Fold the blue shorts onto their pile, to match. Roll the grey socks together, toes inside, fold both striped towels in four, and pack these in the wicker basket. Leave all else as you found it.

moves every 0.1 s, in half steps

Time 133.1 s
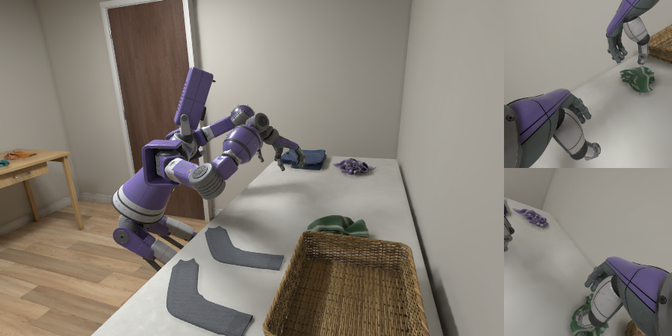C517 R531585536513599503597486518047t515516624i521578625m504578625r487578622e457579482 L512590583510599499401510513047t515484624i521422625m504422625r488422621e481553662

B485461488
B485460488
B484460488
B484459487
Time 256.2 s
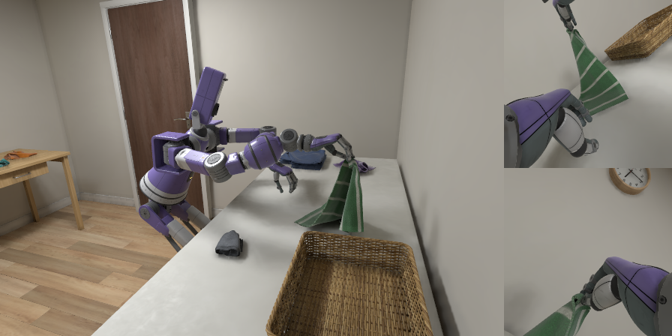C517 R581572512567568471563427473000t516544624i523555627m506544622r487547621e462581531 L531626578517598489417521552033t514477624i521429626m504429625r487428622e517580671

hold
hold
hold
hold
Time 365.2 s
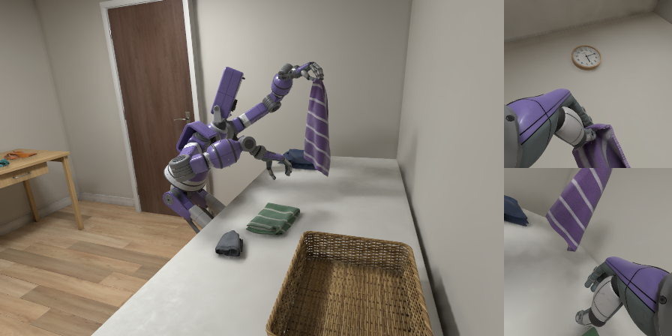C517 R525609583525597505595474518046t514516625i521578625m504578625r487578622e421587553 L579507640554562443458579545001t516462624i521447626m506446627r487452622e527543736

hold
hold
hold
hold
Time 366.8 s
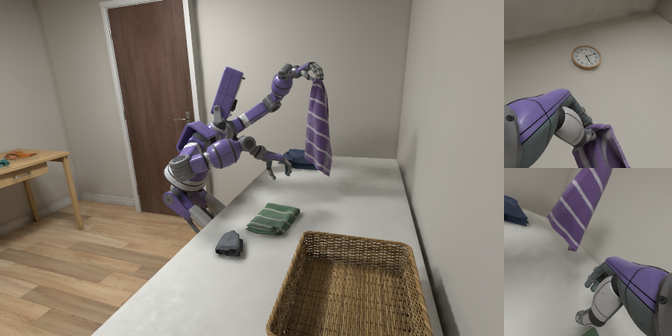C517 R525609583525597505595474518046t514516625i521578625m504578625r487578622e421587553 L579507640554562443458579545001t516462624i521447626m506446627r487452622e527543736

hold
hold
hold
hold
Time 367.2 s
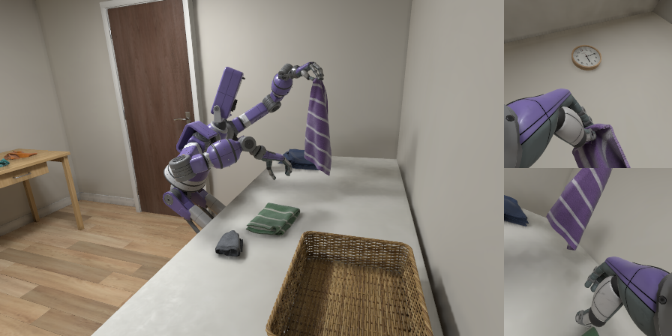C517 R525609583525597505595474518046t514516625i521578625m504578625r487578622e421587553 L579507640554562443458579545001t516462624i521447626m506446627r487452622e527543736

hold
hold
hold
hold
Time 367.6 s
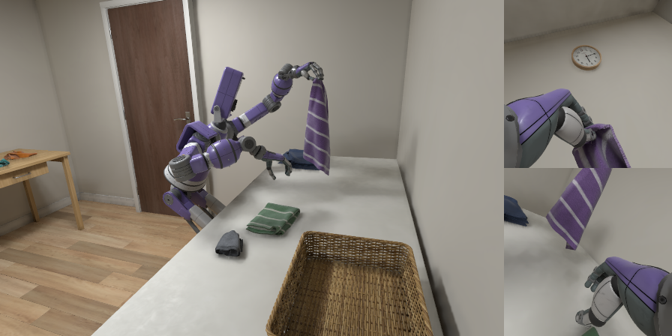C517 R525609583525597505595474518046t514516625i521578625m504578625r487578622e421587553 L579507640554562443458579545001t516462624i521447626m506446627r487452622e527543736

hold
hold
hold
hold
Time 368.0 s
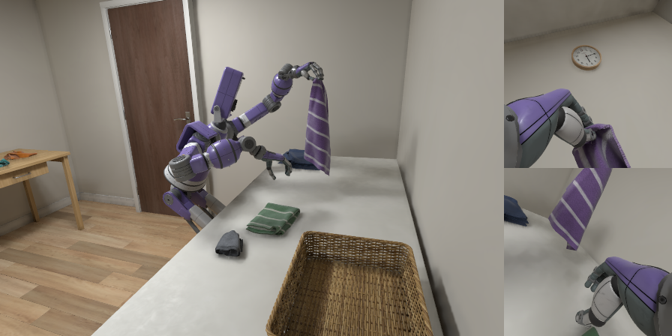C517 R525609583525597505595474518046t514516625i521578625m504578625r487578622e421587553 L579507640554562443458579545001t516462624i521447626m506446627r487452622e527543736

hold
hold
hold
hold
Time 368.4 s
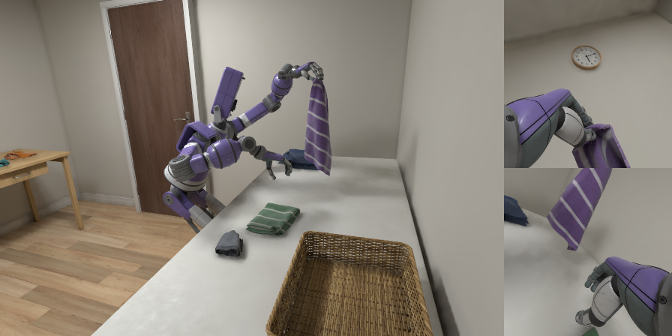C517 R525609583525597505595474518046t514516625i521578625m504578625r487578622e421587553 L579507640554562443458579545001t516462624i521447626m506446627r487452622e527543736

hold
hold
Rt501498500i500502500m500502500r500501500 L488500492500498500500e504504491
Rt501495500i500504500m500504500r500504500 L476500480500496500500e507506481
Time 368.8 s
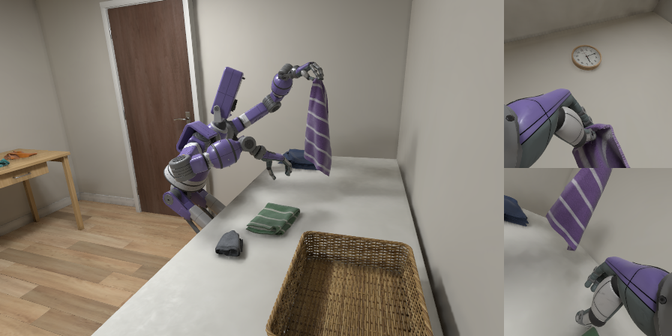C517 R525609583525597505595474518047t515516625i521578625m504578625r487578622e421587553 L578507640554562443457579545001t516462624i521447626m506446627r487452622e527543735

Rm500504500 L463502466500494500500
Rt500497500 L456504457500492500500
L451506452500490498500
L450510450500490500500e502496455
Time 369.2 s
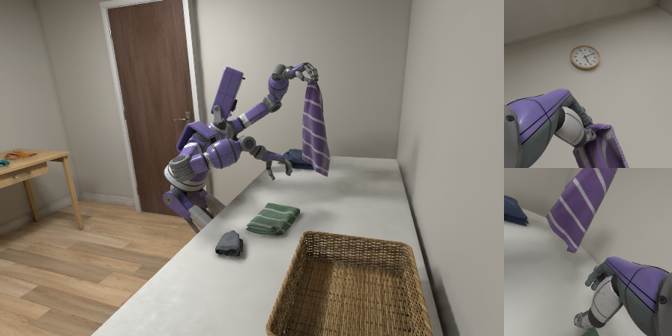C517 R525609583525597505595474518054t515512625i521581625m504582625r487582622e422587553 L570508632557562446455579542001t516462624i521447626m506446627r487452622e527542729

L455520451500486500500e503500451
L464532456500482500500e500496455
L480546469503480504500
L499556484505482507500
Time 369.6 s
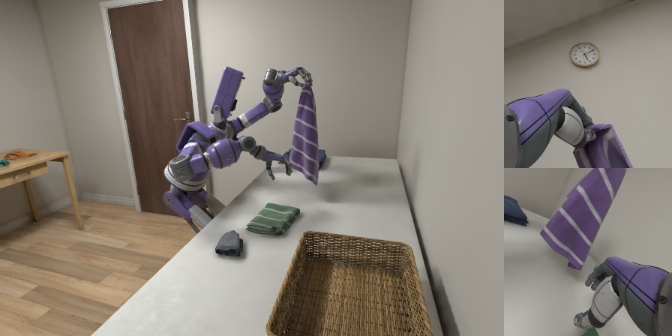C517 R525609583525597505595474518055t515512625i521581625m504582625r487582622e421587553 L563514623563562453450578537001t515463624i521447626m506446627r487452622e527541720

L513564492506484509500
L517564493506484509500
L521564492505484507500
L526560495503486506500e506516491
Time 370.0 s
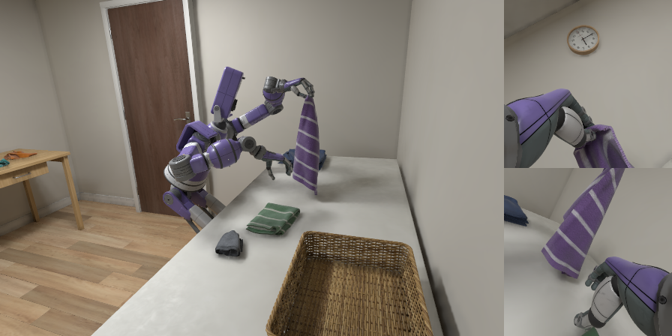C517 R525609583525597505595474518055t515512625i521581625m504582625r487582622e421587553 L566527622564568463441574534001t515463624i521447626m506446627r487452622e529545717

L537556501503488506500e507516495
L546550508503488504500e508518501
L551544511503488504500
R500500502500502500500 L553540513500490502500
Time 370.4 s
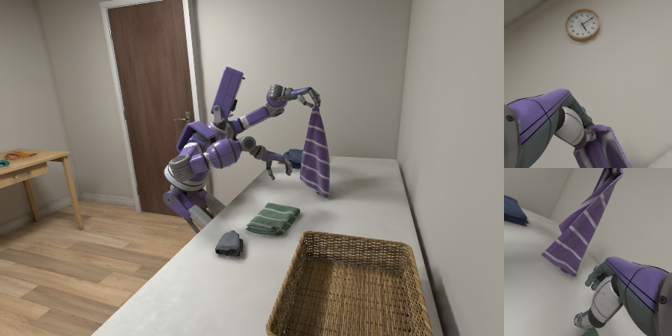C517 R525609583525597505595474518055t515512625i521581625m504582625r487582622e421587553 L575538623565570470436571530001t515463624i521448626m506446627r487452622e531548716

R503502506500504500500 L555534512500492502500
R506502511500506502500 L559530514500494500500
R507502515500506502500 L562526515500494500500
R509502519500506502500 L562524517500494500500
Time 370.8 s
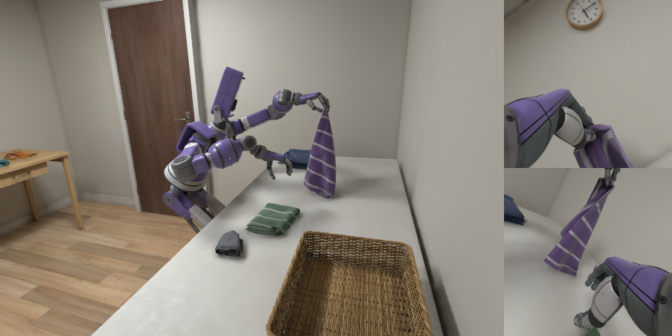C517 R526609585525597504596475514055t515512625i521581625m504582625r487582622e424588553 L587544626565571473434571527001t515463624i521448626m506446627r487452622e533554717

R511504525498506500500 L560524516500494500500e505514503
R513504528498506500500 L560524516e505516505
R516506532500508502500 L558526516500496498500e506518501
R519510539500512502500 L558532518e507518503
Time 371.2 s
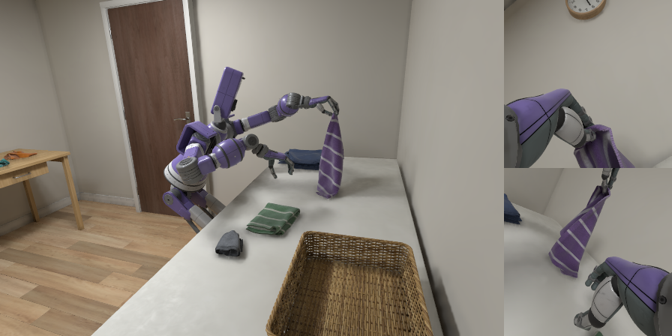C517 R529610590524597503597476510055t515512625i521581625m504582625r487582622e430591554 L599550630566571476434571525001t515463624i521448626m506446627r487452622e534557717

R523514549500514502500 L553532515e505518505
R528516556500514502500 L550532515
R531518559499514504500 L545530512
R531522557499514504500 L541530511
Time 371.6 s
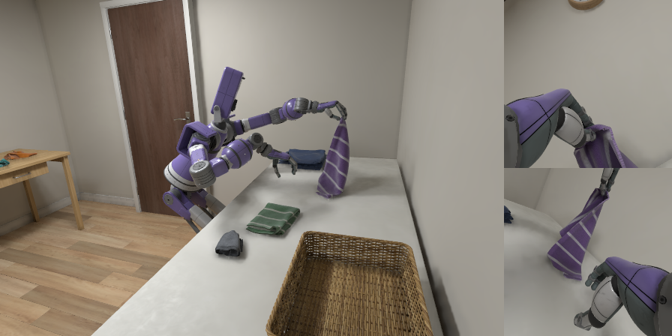C517 R534614601522598500598478500055t515512625i521581625m504582625r487582622e444597557 L610556633567571476434571524001t515463624i521448626m506446627r487452622e535561718

R529524558500516502500 L538534509
R529526558500518502500 L536536510
R531528557501520504500 L536540510
R530528554501520504500 L534540508
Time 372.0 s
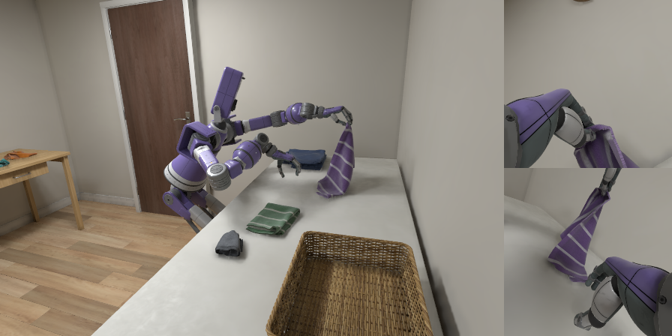C517 R540619613520598498597480487055t515512625i521581625m504582625r487582622e459603564 L618564635567571476434571524001t515463624i521448626m506446627r487452622e536566718

R525528546500518502500e560512540 L527540505
R522526543498514502500e551512535 L521536504
R518520531498510502500 L515526505
R512516522500508502500 L511518504
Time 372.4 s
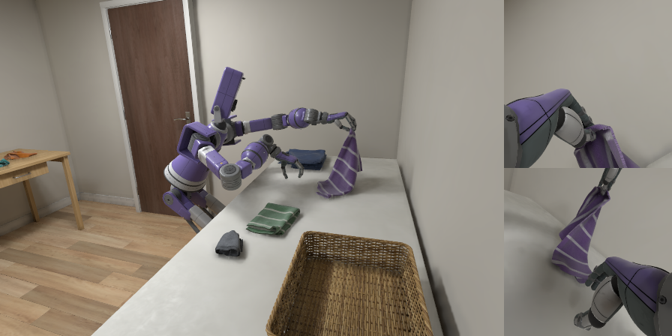C517 R545624621517598496596482477055t515512625i521581625m504582625r487582622e470606572 L623571636567570476434571524001t515463624i521448626m506446627r487452622e536570717

R506508509 L506510501
L502504500
hold
hold
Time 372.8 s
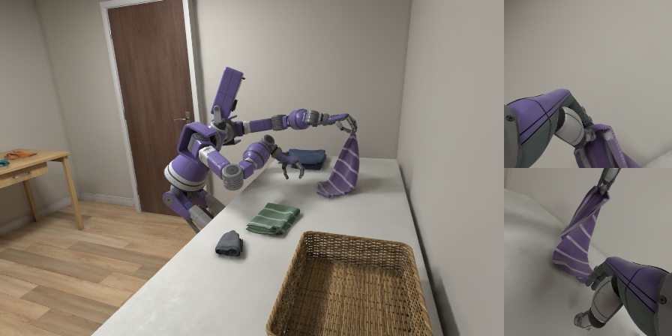C517 R546625623517598496595483475055t515512625i521581625m504582625r487582622e471606573 L623573636567570476434571524001t515463624i521448626m506446627r487452622e537571717

hold
hold
hold
hold
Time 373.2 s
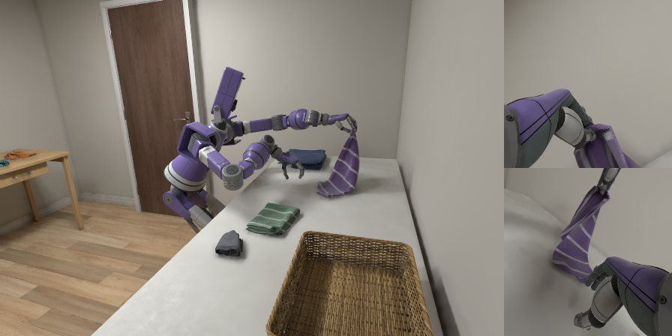C517 R546625623517598496595483475055t515512625i521581625m504582625r487582622e471606573 L623573636567570476434571524001t515463624i521448626m506446627r487452622e537571717

hold
hold
hold
hold
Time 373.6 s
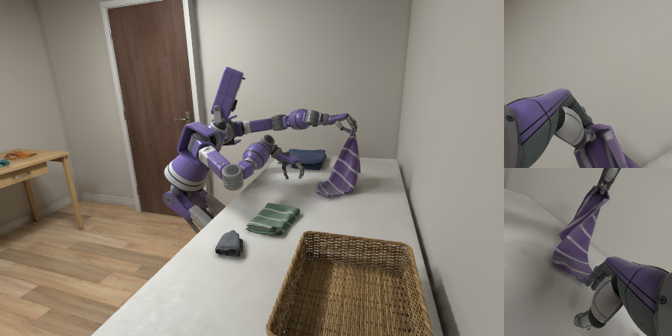C517 R546625623517598496595483475055t515512625i521581625m504582625r487582622e471606573 L623572636567570476434571524001t515463624i521448626m506446627r487452622e537571717

hold
hold
hold
hold
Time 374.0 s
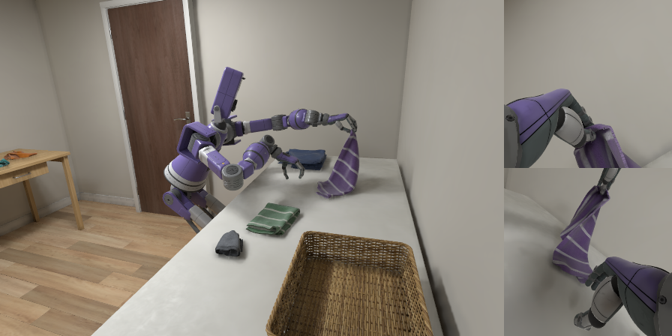C517 R546625623517598496595483475055t515512625i521581625m504582625r487582622e471606573 L623572636567570476434571524001t515463624i521448626m506446627r487452622e537571717

hold
hold
hold
hold
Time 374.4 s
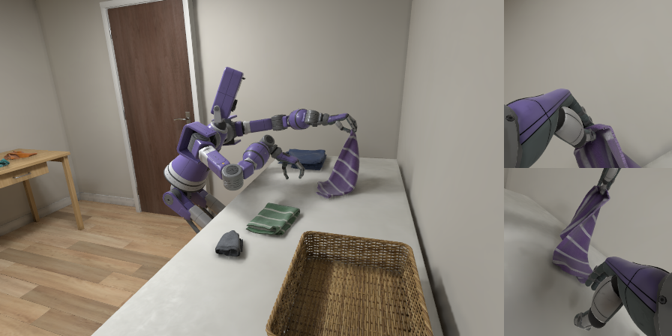C517 R546625623517598496595483475055t515512625i521581625m504582625r487582622e471606573 L623572636567570476434571524001t515463624i521448626m506446627r487452622e537571717

hold
hold
hold
hold
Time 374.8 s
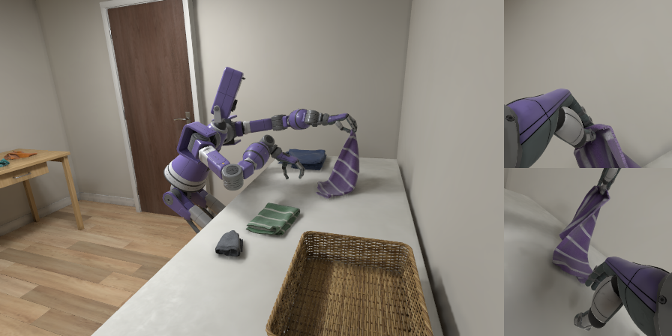C517 R546625623517598496595483475055t515512625i521581625m504582625r487582622e471606573 L623572636567570476434571524001t515463624i521448626m506446627r487452622e537571717

hold
hold
hold
hold
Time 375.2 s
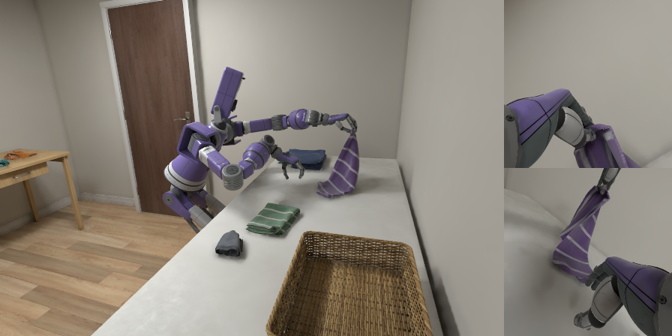C517 R546625623517598496595483475055t515512625i521581625m504582625r487582622e471606573 L623572636567570476434571524001t515463624i521448626m506446627r487452622e537571717

hold
hold
hold
hold
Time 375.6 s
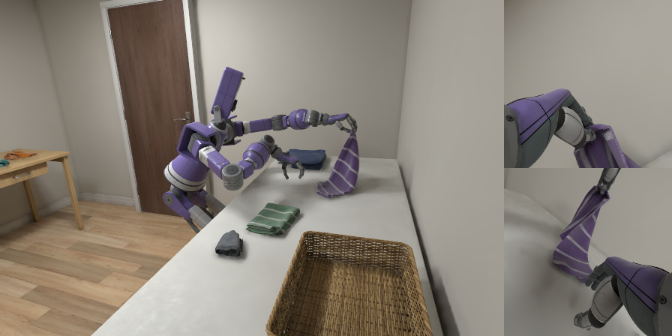C517 R546625623517598496595483475055t515512625i521581625m504582625r487582622e471606573 L623572636567570476434571524001t515463624i521448626m506446627r487452622e537571717

hold
hold
L495488497
L489476494
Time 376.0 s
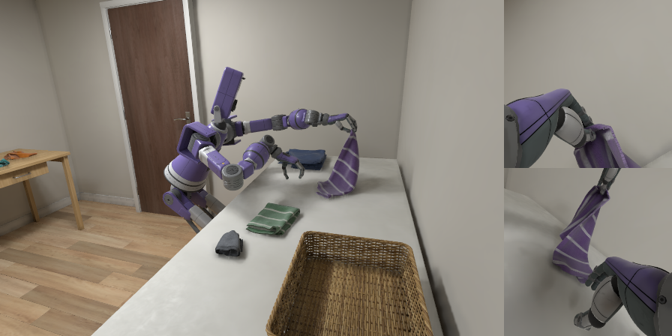C517 R546625623517598496595483475055t515512625i521581625m504582625r487582622e471606573 L623572636567570476434571524001t515463624i521448626m506446627r487452622e537571717

L480462489e497474494
L474454489e496468499
L469448485
L467454486500500500500
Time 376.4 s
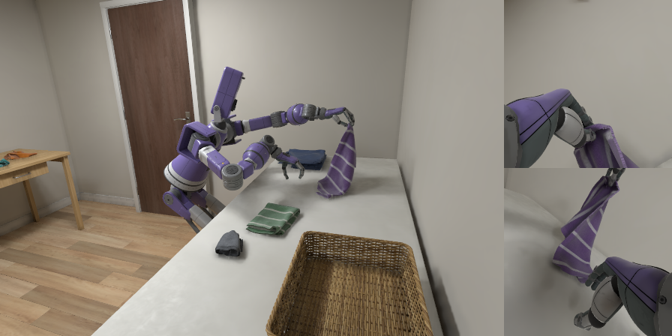C517 R546625623517598496595483475055t515512625i521581625m504582625r487582622e471606573 L618563633567570476434571524001t515463624i521448626m506446627r487452622e536565716

L465452484
L460458483500500498500
L456462480
L456466480
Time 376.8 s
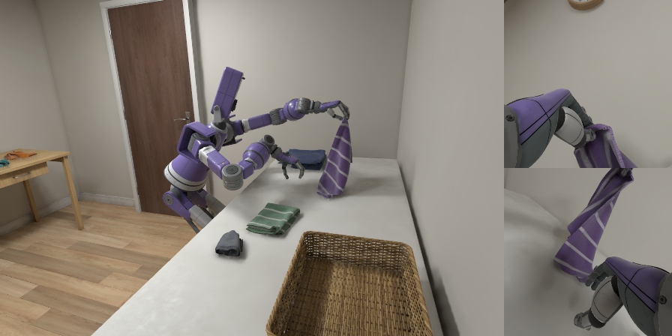C517 R546625623517598496595483475055t515512625i521581625m504582625r487582622e471606573 L610554630568570476435572524001t515463624i521448626m506446627r487452622e535561715

L453470478
L449472479e492476491
L447476479500500502500e492478491
L447478479e492478489
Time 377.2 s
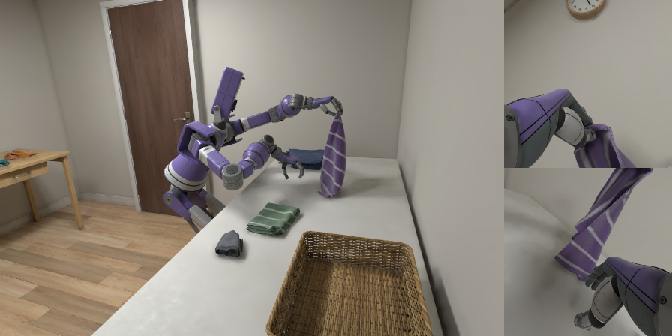C517 R546625623517598496595483475055t515512625i521581625m504582625r487582622e471606573 L600548626568570476435572524001t515463624i521448626m506446627r487452622e533557713

L447482477e492480487
L453484478500500502500
L485504484
L518522489
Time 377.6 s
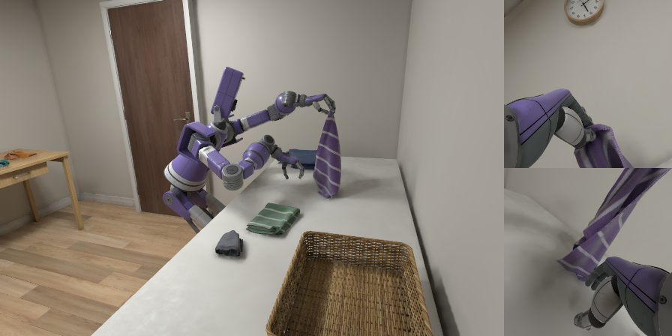C517 R546625623517598496595483475055t515512625i521581625m504582625r487582622e471606573 L592546621567570476434571524001t515463624i521448626m506446627r487452622e532554710

L546532494
L554528496500500498500
L557522500499500496500
L555516502499500494500
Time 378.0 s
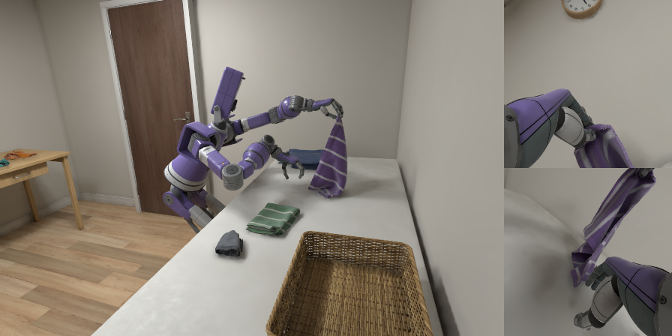C517 R546625623517598496595483475055t515512625i521581625m504582625r487582622e471606573 L602552620567570476434571524001t515463624i521448626m506446627r487452622e533558708

L558512506497500494500e501508492
L560512505497500494500
L558514508497500494500
L556522506499500494500
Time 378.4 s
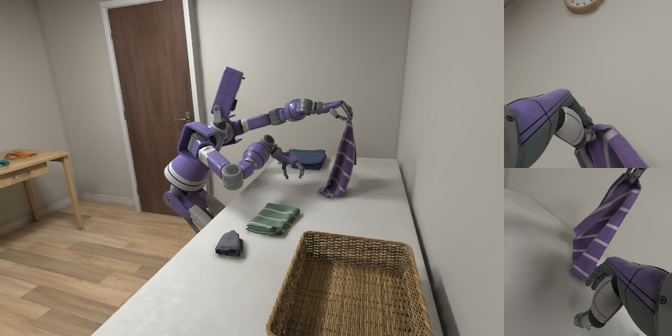C517 R546625623517598496595482475055t515512625i521581625m504582625r487582622e471606573 L614555621570567475437574523001t515463624i521448626m506446627r487452622e533561705

L552526505499500494500
L547532504
L539540503498500498500
L531546505
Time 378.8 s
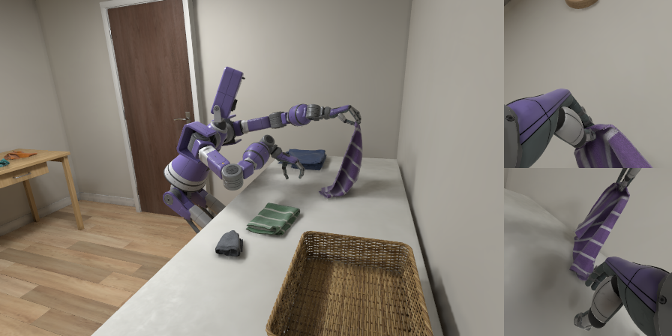C517 R546625623517598496595483475055t515512625i521581625m504582625r487582622e471606573 L624561622571565474439576522001t515463624i521447626m506446627r487452622e533565701

L519548503500500498500
L510544500500500498500
L504536501
L500526500
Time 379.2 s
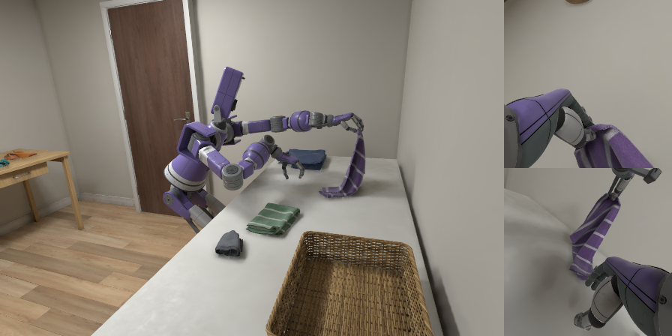C517 R546625623517598496595483475055t515512625i521581625m504582625r487582622e471606573 L627570623572565474439576522001t515462624i521447626m506446627r487452622e534571701

L500512500
hold
hold
hold
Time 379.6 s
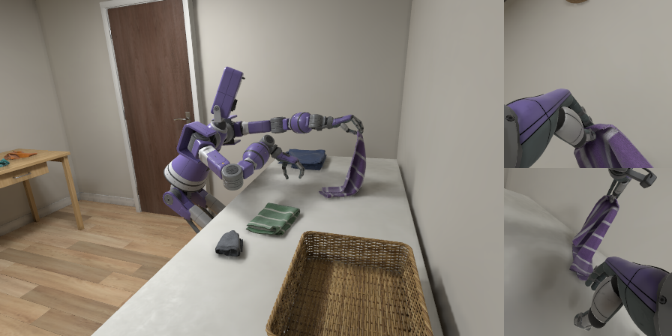C517 R546625623517598496595483475055t515512625i521581625m504582625r487582622e471606573 L627572623572564474439576522001t515462624i521447626m506446627r487452622e534572701

hold
hold
hold
L498498498
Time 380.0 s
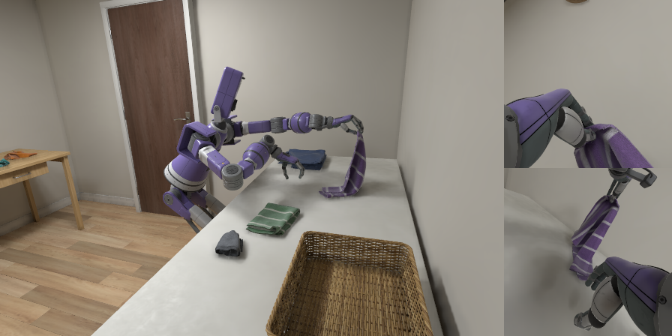C517 R546625623517598496595483475055t515512625i521581625m504582625r487582622e471606573 L627572623572564474439576522001t515462624i521447626m506446627r487452622e534572701

hold
hold
hold
hold
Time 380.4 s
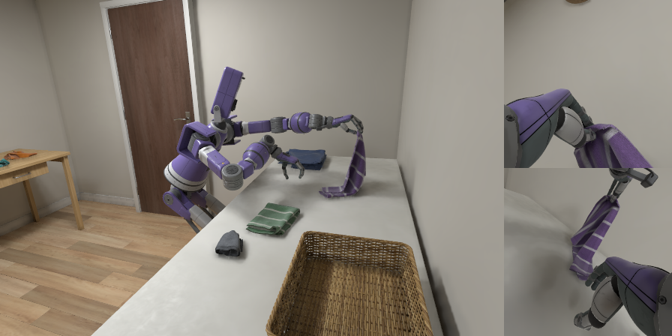C517 R546625623517598496595483475055t515512625i521581625m504582625r487582622e471606573 L627572622572564474439576522001t515462624i521447626m506446627r487452622e534572701

hold
hold
hold
hold
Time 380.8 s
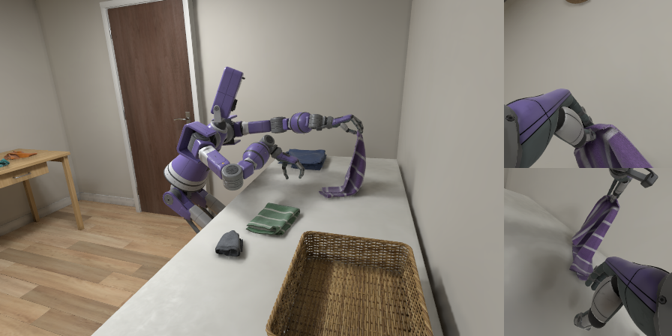C517 R546625623517598496595483475055t515512625i521581625m504582625r487582622e471606573 L627572622572564474439576522001t515462624i521447626m506446627r487452622e534572701

hold
hold
hold
hold
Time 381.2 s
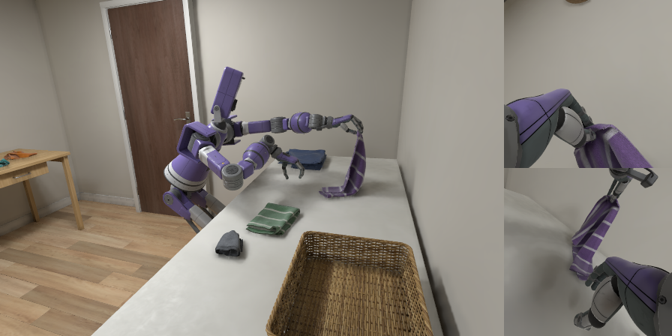C517 R546625623517598496595483475055t515512625i521581625m504582625r487582622e471606573 L627572622572564474439576522001t515462624i521447626m506446627r487452622e534572701

hold
hold
hold
hold
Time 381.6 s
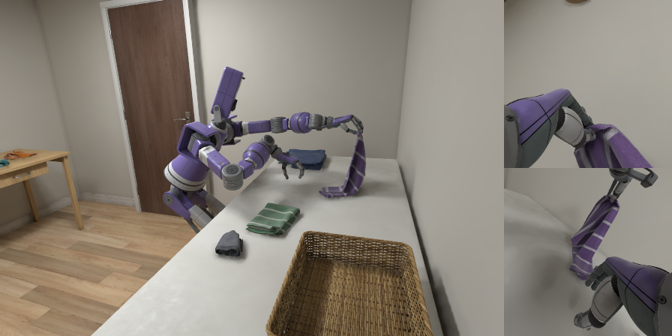C517 R546625623517598496595483475055t515512625i521581625m504582625r487582622e471606573 L627572622572564474439576522001t515462624i521447626m506446627r487452622e534572701

hold
hold
hold
hold
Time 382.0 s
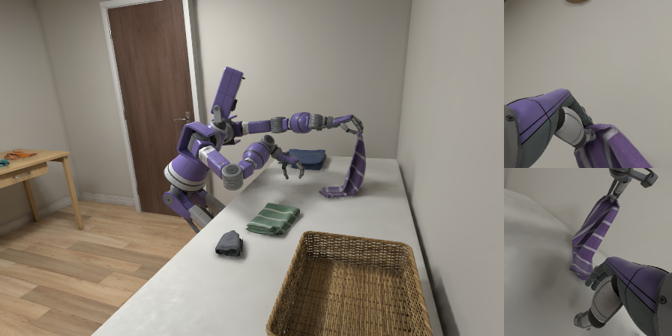C517 R546625623517598496595483475055t515512625i521581625m504582625r487582622e471606573 L627572622572564474439576522001t515462624i521447626m506446627r487452622e534572701

hold
hold
hold
R497498496 L496484503e499486506
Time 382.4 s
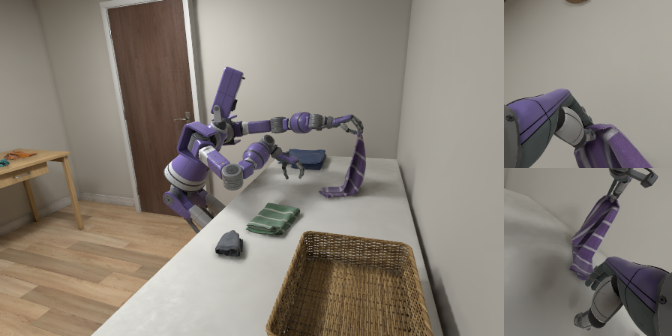C517 R546625623517598496595483475055t515512625i521581625m504582625r487582622e471606573 L627572622572564474439576522001t515462624i521447626m506446627r487452622e534572701

R495496493500498500500 L489466506500504500500e503476516
R492492487500494498500 L479442508500508498500e503470528
R489490482500492498500 L473426509500510500500e502464532
R486490478500492498500 L467422508500510500500e497458531
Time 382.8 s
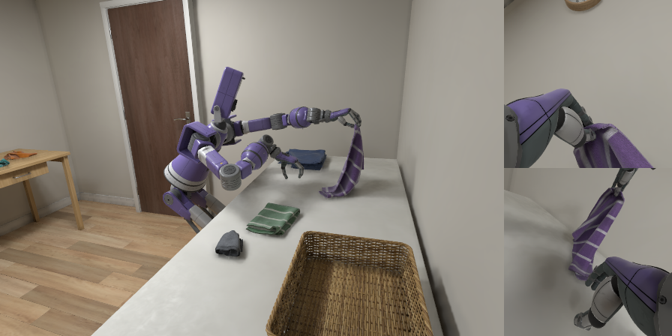C517 R544624620518598496596482478055t515512625i521581625m504582625r487582622e468605570 L623562624571564471441577525001t515462624i521447626m506446627r487452622e534566706

R485488474500494498500 L465420508500510500500
R483488475500494498500 L463426509500510500500
R483484473500492498500 L461422509500512500500
R483484471500492498500 L457426510500512500500
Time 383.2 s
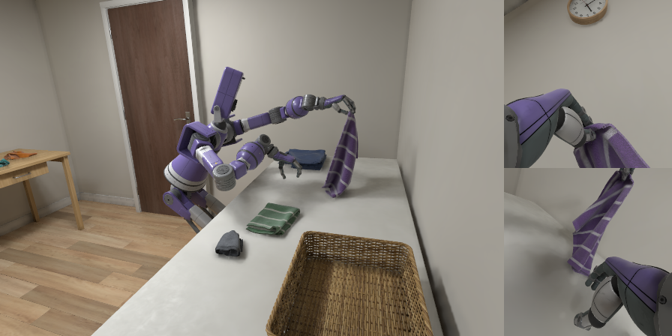C517 R541621615520598497597480483055t515512625i521581625m504582625r487582622e462604566 L616546625569564466443577529001t515462624i521447626m506446627r487452622e533558711

R482484469500492498500 L455426508500512500500
R482484467499490496500 L453428509500512500500e488460524
R482484467499488494500 L450430507500514498500e488460524
R479482465501486494500 L450432505498514498500
